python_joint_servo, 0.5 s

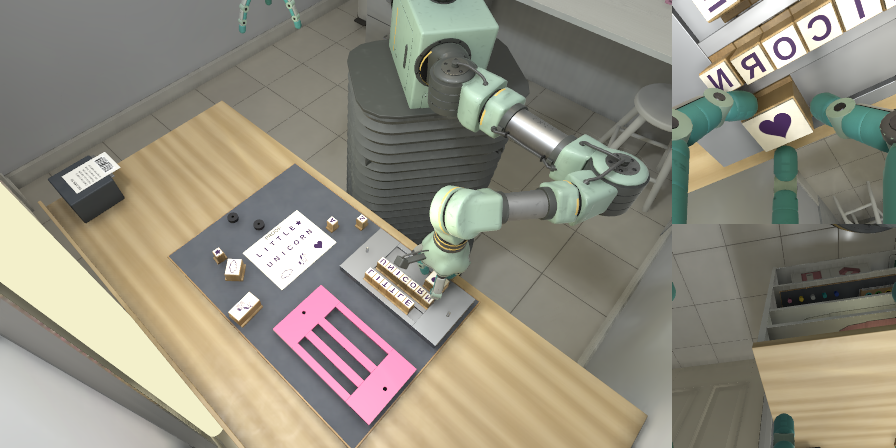R joints 111 36 -79 107 -117 136 115, 423 -158 236, 0 0 -100, 0 100 0, 142, tips 0 -82 147, 71 41 147, -71 41 147. L joints 84 125 -82 125 -122 113 -88, 128 560 56, -3 -1 -100, 63 -77 -1, 41, tips 0 28 146, 25 -14 146, -25 -13 147. Torso joints 259. Base. Camera 383 967 882, -6 -57 -82, -99 13 -1
right.servo_j([1.937, 0.627, -1.377, 1.861, -2.041, 2.369, 2.008])
right.gripper.move(0.142)
right.move_thumb(0.000, -0.082, 0.147)
right.move_index(0.071, 0.041, 0.147)
right.move_middle(-0.071, 0.041, 0.147)
left.servo_j([1.474, 2.188, -1.433, 2.184, -2.126, 1.968, -1.528])
left.gripper.move(0.041)
left.move_thumb(0.000, 0.028, 0.146)
left.move_index(0.025, -0.014, 0.146)
left.move_middle(-0.025, -0.013, 0.147)
torso.move(0.259)
base.move(0.000, 0.000, 0.000)

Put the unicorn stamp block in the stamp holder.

right.servo_j([1.938, 0.626, -1.379, 1.857, -2.041, 2.369, 2.005])
left.servo_j([1.444, 2.022, -1.279, 2.097, -2.156, 2.127, -1.313])
left.gripper.move(0.046)
left.move_thumb(0.000, 0.031, 0.146)
left.move_index(0.027, -0.015, 0.146)
left.move_middle(-0.028, -0.016, 0.147)
